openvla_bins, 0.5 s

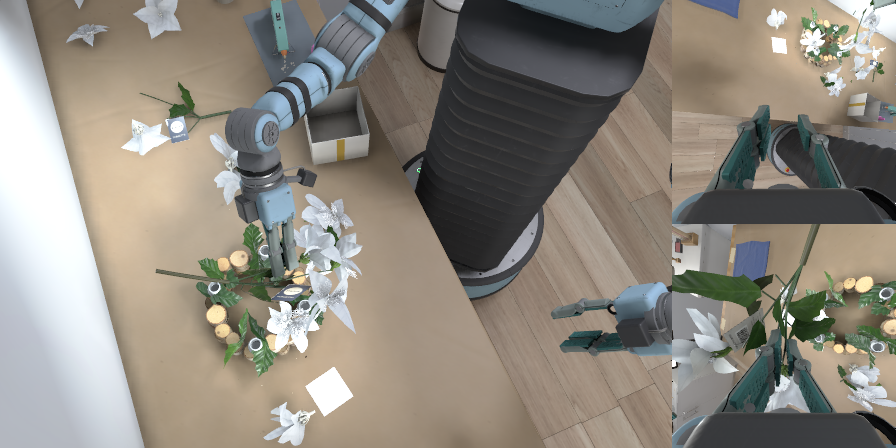R -89 61 969, 13 84 53, -55 -38 74, 5. L 348 151 877, -53 22 82, -43 -90 -4, 36. Camera 1230, -1 -39 -92

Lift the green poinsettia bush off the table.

169 141 131 118 83 77 10 126 123 124 121 114 152 76
